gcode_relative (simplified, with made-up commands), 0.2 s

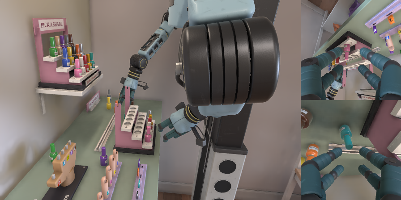R 314 -272 96, 28 27 -92, -28 94 19, 29, tips 18 -23 131, 19 22 131, -19 22 131, -19 -22 131. L 92 76 153, 42 -49 -77, 76 65 0, 29, tips 19 23 131, 19 -22 131, -19 -22 131, -19 22 131. Base. Camera 127 686 511, 5 -93 -37, -100 -8 6

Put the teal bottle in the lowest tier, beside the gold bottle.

T1 G91 G1 X-0.4 Y-0.3 Z-16.4 A0.0 B0.0 C0.0 S12.0
T1 M100 (thumb) 0.0 6.7 -1.6
T1 M100 (index) 0.0 -8.9 -3.0
T1 M100 (middle) 0.0 -8.8 -2.7
T1 M100 (ring) 0.0 7.5 -2.3
T2 G91 G1 X0.0 Y0.0 Z0.0 A0.0 B0.0 C0.0 S68.3
T2 M100 (thumb) 0.0 23.0 0.0
T2 M100 (index) 0.0 -24.1 -0.1
T2 M100 (middle) 0.0 -23.7 -0.1
T2 M100 (ring) 0.0 23.7 -0.1
